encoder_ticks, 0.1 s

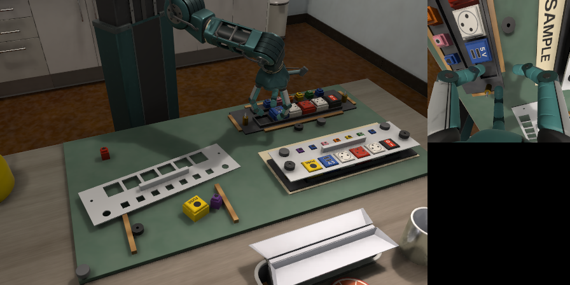R joints -6 -3 89 41 -95 77, 334 105 832, 1 4 -100, 33 -94 -4, 52, tips 0 -37 152, 32 19 151, -24 14 150. Torso joints 821. Base. Camera 827 -754 1457, -51 61 -61, 77 64 -1
1979,2018,3056,2517,968,2919,52,0,-37,152,32,19,151,-24,14,150,821,0,0,2048

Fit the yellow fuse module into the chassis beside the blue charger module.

2148,2004,3070,2511,964,2924,71,0,-44,152,39,22,152,-37,21,152,821,0,0,2048
